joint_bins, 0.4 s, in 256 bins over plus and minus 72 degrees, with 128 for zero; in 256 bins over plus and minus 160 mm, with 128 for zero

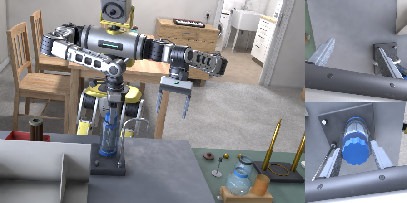R joints 95 -5 -97 78 -84 84 -26, 398 106 202, 0 0 -100, -94 -33 0, 57. L joints 95 65 -77 99 -96 90 33, 500 341 319, 34 -1 -94, 0 -100 1, 83. Torso joints 423. Base. Camera 1534 371 796, -91 -9 -40, -16 98 14

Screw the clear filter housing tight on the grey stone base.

126 128 130 128 126 130 45 133 128 128 128 128 128 128 128 193 128 128 128 128
